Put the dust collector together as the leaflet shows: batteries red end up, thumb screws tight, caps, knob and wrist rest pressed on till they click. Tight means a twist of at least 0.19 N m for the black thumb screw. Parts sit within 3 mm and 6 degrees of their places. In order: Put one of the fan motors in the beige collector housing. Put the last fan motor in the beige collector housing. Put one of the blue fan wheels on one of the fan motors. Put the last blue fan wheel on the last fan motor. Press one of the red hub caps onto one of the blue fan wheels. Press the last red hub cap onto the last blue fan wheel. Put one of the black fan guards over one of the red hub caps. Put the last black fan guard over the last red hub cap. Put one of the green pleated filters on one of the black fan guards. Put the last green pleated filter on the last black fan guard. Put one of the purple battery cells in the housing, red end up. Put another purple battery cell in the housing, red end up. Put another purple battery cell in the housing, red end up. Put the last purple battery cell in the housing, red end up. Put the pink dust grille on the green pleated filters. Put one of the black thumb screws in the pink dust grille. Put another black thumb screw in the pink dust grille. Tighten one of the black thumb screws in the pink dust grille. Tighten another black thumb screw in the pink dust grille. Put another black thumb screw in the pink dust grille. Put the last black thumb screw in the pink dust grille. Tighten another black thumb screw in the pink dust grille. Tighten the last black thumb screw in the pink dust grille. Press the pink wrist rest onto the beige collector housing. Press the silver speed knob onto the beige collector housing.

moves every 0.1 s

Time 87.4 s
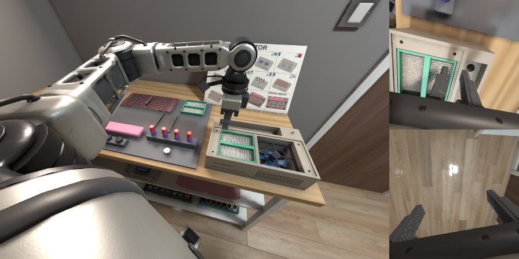C543 R648534229500600500495500600110e603492173 L523575338500600500525500597022e452525340 E537544

L475506554
L475507554500499500500
L474509554
L475509553
L475509554e497502500
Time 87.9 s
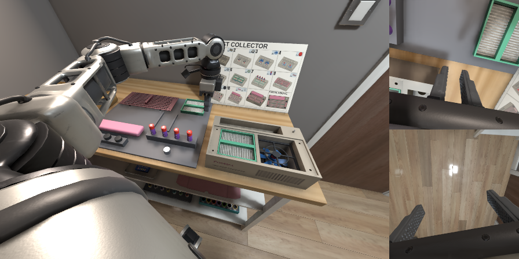C543 R648533229500600500495500600110e603491174 L510578367500600499524501597022e443527340 E537544

L475510553501500500503e502500500
L477513549
L480517543
L487520529
L493521516
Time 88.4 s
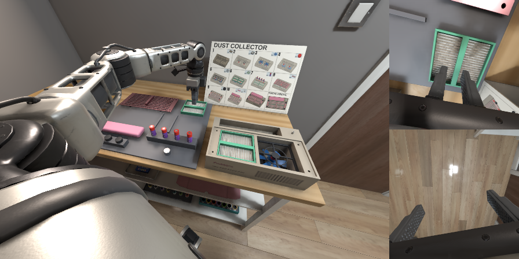C543 R648535229500600500495500600110e603492173 L499587390500600499524501597025e447531340 E537544

L499515506
hold
hold
hold
hold
hold
